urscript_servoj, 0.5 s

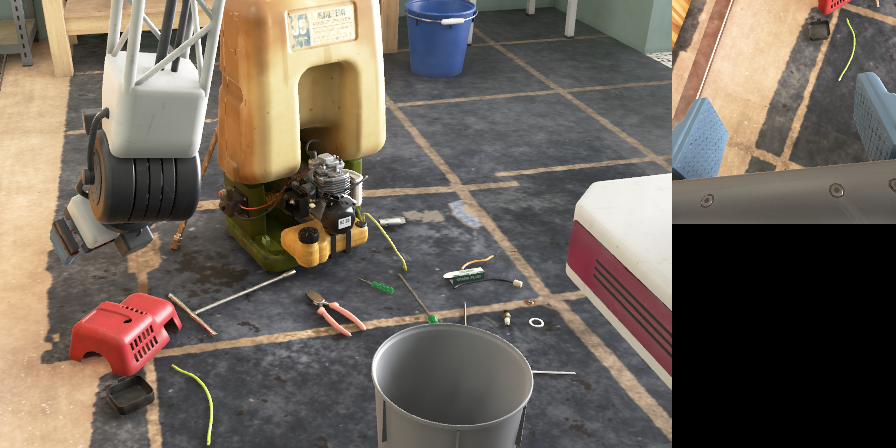R joints -68 21 51 94 -124 40 -22, 398 662 582, 69 30 -65, 46 -88 9, 94. Camera -475 586 1047, 85 -20 -48, -23 -97 0
servoj([-1.1839, 0.3627, 0.8864, 1.6487, -2.1716, 0.6997, -0.3796])
rq_move(0)

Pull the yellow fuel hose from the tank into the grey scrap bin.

servoj([-1.1456, 0.3603, 0.8988, 1.6495, -2.1829, 0.6992, -0.3603])
rq_move(109)
